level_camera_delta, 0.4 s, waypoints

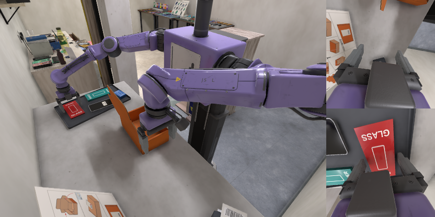R -575 636 807, -1 100 0, -74 0 -67, 94. L -13 412 343, 1 100 -1, 82 0 57, 94. Base. Camera 1465, 0 63 78, 100 0 0

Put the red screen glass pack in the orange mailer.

R500512500500500500500 L501500499500500500500 B500500500
